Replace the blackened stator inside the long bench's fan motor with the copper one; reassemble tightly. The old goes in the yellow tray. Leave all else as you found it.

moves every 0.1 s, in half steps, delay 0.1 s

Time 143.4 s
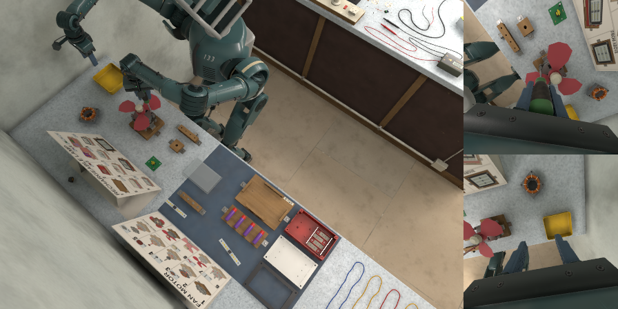C567 R351789480500600500424500565056e380742549 L411799441500600500400500491029e470735395

L498496501500570500500e494514493
L498498499500602500500
L498498499500618500500
L498500501500622500500e491528490
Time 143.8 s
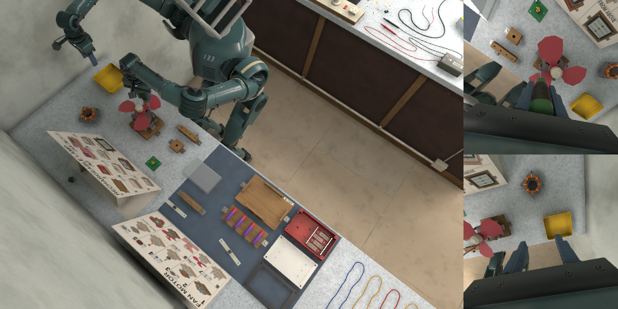C567 R351789480500600500424500565056e380742549 L410799440499600500412499547029e468740393

L499500502500622500500
L499500502500622500500e489524497
L498500501499622498500
L500500500500622500500
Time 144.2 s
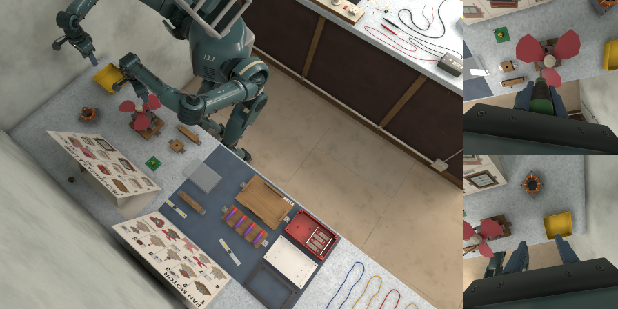C567 R351789480500600500424500565056e380742549 L410799441500600500481500598029e467745392

L501500502500624500500e493522496
L501500502500624500500
L501500504500622500500
L502500501500622500500e495518497
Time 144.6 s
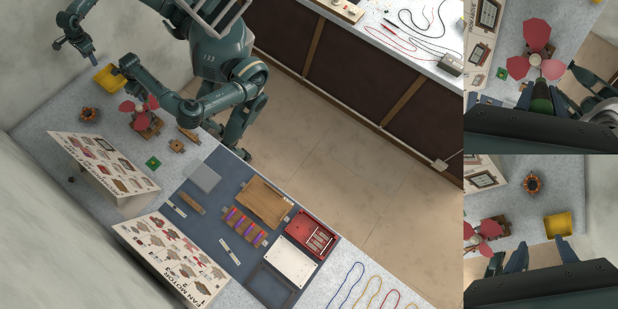C567 R351789480500600500424500565056e380742549 L410799441500600500566500576029e465751391

L502500501500622500500
L502500501500622500500
L500500500500622500500e496514499
L502500499500622500500
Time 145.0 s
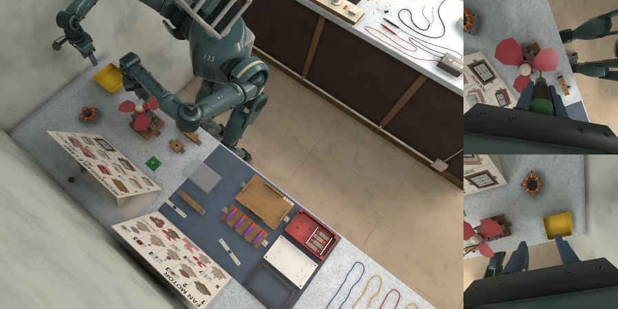C567 R351789480500600500424500565056e380742549 L410799441500600500600500496029e464755390

L502498499500622500500
L502500499500622500500
L500500500500622500500e496510501
L500500500500618500500
